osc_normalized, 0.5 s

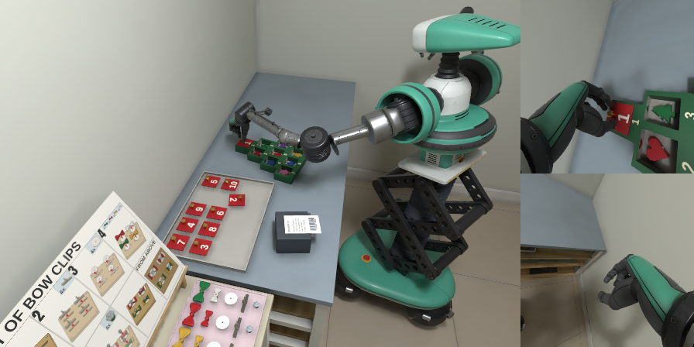R 364 -385 305, 0 0 -100, 100 -1 0, 10, tips 15 29 124, 15 65 126, 6 44 74, -10 40 66, -22 39 59. L 628 475 59, 3 1 -100, -94 35 -3, 24, tips 15 -28 125, 23 -66 125, 6 -67 125, -10 -42 64, -22 -39 59. Base. Camera -447 1177 928, 61 -46 -64, -60 -80 0

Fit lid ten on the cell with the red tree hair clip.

[0.000, 0.000, 0.000, 0.000, 0.000, 0.000, 0.78, 0.000, 0.000, 0.000, 0.000, 0.000, 0.000, 0.000, 0.000, 0.000, 0.000, 0.000, 0.000, 0.000, 0.000, 0.000, -0.003, 0.002, 0.069, 0.000, 0.000, 0.000, 0.49, 0.000, 0.000, 0.000, 0.000, 0.000, 0.000, 0.000, 0.000, 0.000, 0.000, 0.006, 0.005, 0.000, 0.000, 0.000, 0.000, 0.000, 0.000]
